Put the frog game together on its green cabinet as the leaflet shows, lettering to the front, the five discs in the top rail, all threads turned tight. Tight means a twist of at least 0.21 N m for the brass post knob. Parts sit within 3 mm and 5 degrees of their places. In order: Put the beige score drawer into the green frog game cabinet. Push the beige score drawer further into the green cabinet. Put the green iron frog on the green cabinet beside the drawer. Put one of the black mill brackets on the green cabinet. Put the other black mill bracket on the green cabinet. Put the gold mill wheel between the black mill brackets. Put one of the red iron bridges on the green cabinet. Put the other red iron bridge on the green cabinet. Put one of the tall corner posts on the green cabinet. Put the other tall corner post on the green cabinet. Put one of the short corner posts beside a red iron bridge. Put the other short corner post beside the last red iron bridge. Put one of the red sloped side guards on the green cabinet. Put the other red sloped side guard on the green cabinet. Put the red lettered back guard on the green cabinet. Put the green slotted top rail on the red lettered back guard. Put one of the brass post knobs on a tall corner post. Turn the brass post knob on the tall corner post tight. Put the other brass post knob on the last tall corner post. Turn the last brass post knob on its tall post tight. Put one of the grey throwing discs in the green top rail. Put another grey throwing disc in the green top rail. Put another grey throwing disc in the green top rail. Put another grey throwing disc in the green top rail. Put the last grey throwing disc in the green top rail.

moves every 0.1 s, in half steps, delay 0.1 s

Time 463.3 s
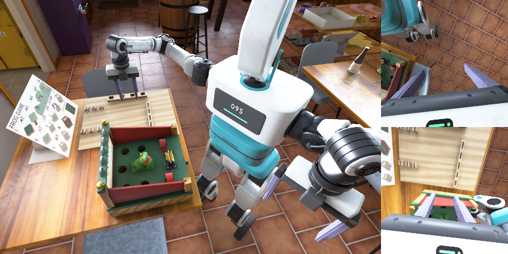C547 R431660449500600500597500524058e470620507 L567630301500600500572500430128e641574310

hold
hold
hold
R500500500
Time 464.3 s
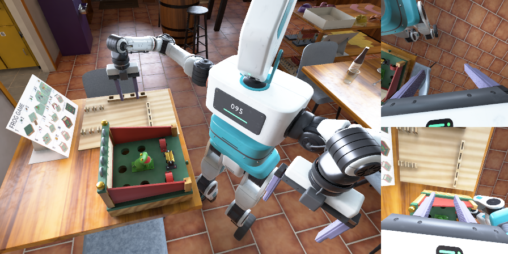C547 R431660449500600500597500524061e470620507 L567630301500600500572500430128e641574310

done
